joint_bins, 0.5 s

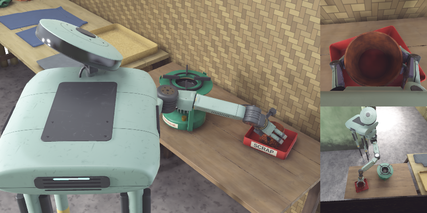R joints 38 89 97 68 129 57 -64, 518 -752 792, 39 -60 -70, -84 -54 0, 100. Torso joints 600. Base. Camera -835 -162 1901, 82 -4 -58, -4 -100 2

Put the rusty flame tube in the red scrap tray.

128 127 129 127 129 127 128 239 128 128 128 128
